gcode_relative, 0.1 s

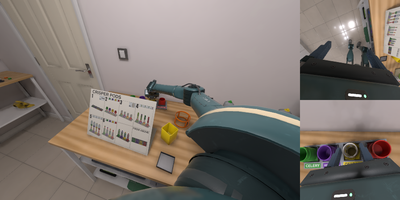R 633 -549 76, 45 -41 -79, -67 -74 1, 55. L 472 236 385, 0 0 -100, 0 -100 0, 110. Base. Head -41 36. Camera 95 -57 569, 61 -53 -58, -66 -75 0

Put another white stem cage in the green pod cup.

G4 P0
